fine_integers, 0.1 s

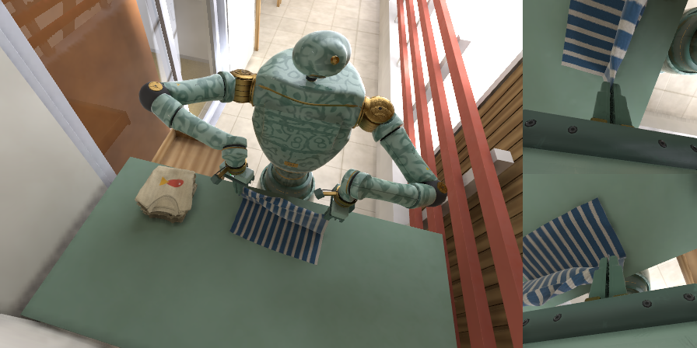R 387 -158 956, 8 8 -99, -30 -95 -10, 2. L 396 168 955, 3 -14 -99, -100 0 -3, 3. Base. Camera 886 12 1811, -57 -11 -82, -25 97 5
38654,-15845,95640,-30172,4632,-1050,166,39645,16779,95513,21560,-21616,1853,276,0,0,0

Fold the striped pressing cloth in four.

36836,-15807,96499,-30422,4187,519,0,38329,16849,96368,21258,-21196,1053,302,3,7,-3
